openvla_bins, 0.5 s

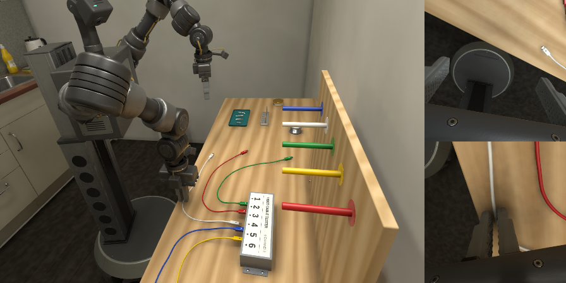R -94 183 847, 9 84 53, 97 5 -24, 8. L -21 -207 1058, 9 85 53, 2 53 -85, 110. Base. Camera 604, -9 -85 -53

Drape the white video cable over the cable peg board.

128 127 128 127 128 128 26 128 128 128 128 128 128 255 128 128 128
